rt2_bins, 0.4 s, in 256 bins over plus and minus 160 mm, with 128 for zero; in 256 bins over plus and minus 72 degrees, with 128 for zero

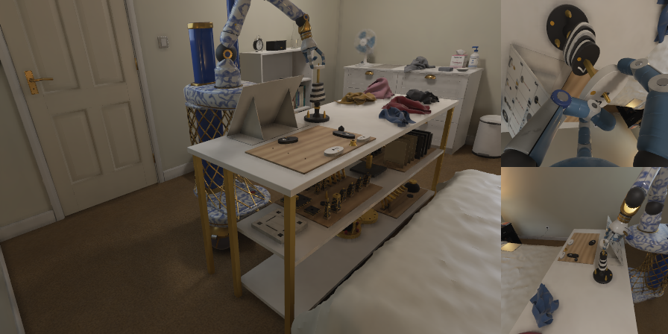R 349 369 1051, 34 0 -94, 94 1 34, 76, tips 0 27 99, 48 27 147, -48 27 147. Base. Camera 1458 -1053 1249, -70 59 -40, 66 75 -5

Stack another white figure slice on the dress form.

0 128 128 90 128 128 128 146 128 128 128 128 128 128 128 128 128 128 128 128
